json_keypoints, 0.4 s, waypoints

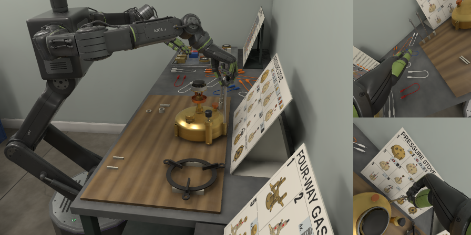R 642 -338 223, 6 -11 -99, 100 -2 6, 0, tips 14 40 124, 24 51 126, 6 55 125, -10 43 56, -22 42 51. L 440 140 185, -4 1 -100, -98 20 4, 30, tips 55 -104 74, 27 -144 97, 5 -153 102, -18 -145 97, -40 -123 85. Base. Camera 492 -1297 601, -2 89 -46, 100 -1 -5
{"right": {"points": [635.2, -324.9, 341.9, 631.8, -337.6, 222.2, 651.8, -338.0, 223.3], "thumb": [14.3, 39.6, 123.9], "index": [23.6, 51.0, 125.6], "middle": [5.9, 54.6, 125.1], "ring": [-9.9, 42.9, 56.0], "little": [-22.0, 42.0, 50.8]}, "left": {"points": [445.3, 138.8, 304.8, 415.7, 144.8, 186.1, 464.3, 135.0, 183.8], "thumb": [55.3, -103.8, 74.3], "index": [26.9, -143.6, 96.7], "middle": [4.5, -153.3, 102.3], "ring": [-17.5, -145.1, 97.4], "little": [-40.1, -122.6, 84.6]}, "base": [0.0, 0.0, 0.000]}

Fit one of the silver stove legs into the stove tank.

{"right": {"points": [635.4, -325.0, 332.3, 632.1, -337.7, 212.6, 652.1, -338.1, 213.8], "thumb": [14.7, 45.6, 121.9], "index": [23.0, 49.0, 124.9], "middle": [5.7, 48.6, 122.1], "ring": [-10.0, 42.8, 55.9], "little": [-21.5, 41.5, 51.2]}, "left": {"points": [445.2, 138.9, 305.0, 415.6, 144.7, 186.3, 464.2, 134.9, 184.0], "thumb": [55.0, -104.2, 74.4], "index": [26.9, -142.9, 96.6], "middle": [4.0, -152.5, 102.8]}}
